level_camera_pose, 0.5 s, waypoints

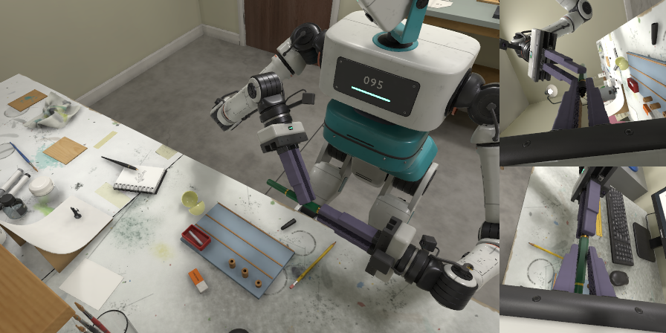R 99 598 476, 32 61 -72, -55 -50 -67, 16. L 136 608 437, -77 1 63, -8 99 -11, 12. Base. Camera 790, -3 72 69, 100 4 0
R525650369532561428445450433016 L534652359423501563492599489012 B500500500

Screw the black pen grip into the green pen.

R525650369532561428444451433000 L534652359423501563497600495027
